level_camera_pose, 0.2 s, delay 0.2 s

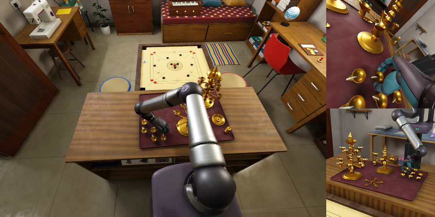R -6 894 465, 7 100 -2, 93 -7 -36, 36, tips 15 22 124, 24 72 125, 7 73 125, -10 40 66, -21 39 59. Base. Head -6 54. Camera 1711, 0 81 58, 100 0 0
R499723366507600498593493464036t500500500i500500500m500500500r500500500l500500500 B500500500 E500500

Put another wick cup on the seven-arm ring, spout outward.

R499727366507600498593493464028t500503500i500495500m500495500r501500500l500499500
